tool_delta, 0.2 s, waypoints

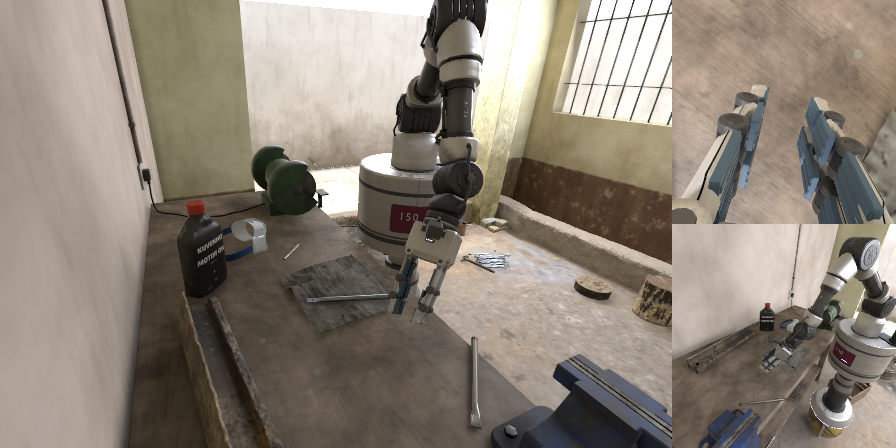R 143 405 529, -36 82 -45, -79 -1 62, 34. Camera 1392, 1 41 91, 100 -2 0

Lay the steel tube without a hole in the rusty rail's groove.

R501455500510502485500
